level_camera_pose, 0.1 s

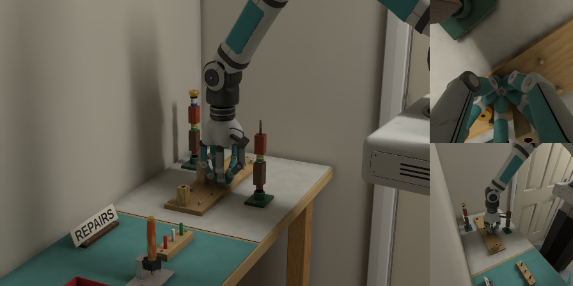R 16 648 1575, 0 100 0, -90 0 44, 10, tips 0 -13 146, 12 -4 146, 8 11 146, -8 11 146, -12 -4 147. Camera 683, 0 34 94, 100 0 0
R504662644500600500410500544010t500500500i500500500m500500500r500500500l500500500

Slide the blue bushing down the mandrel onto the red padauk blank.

R504661644500600500410500544000t500513492i482505488m489485488r512485488l520506487
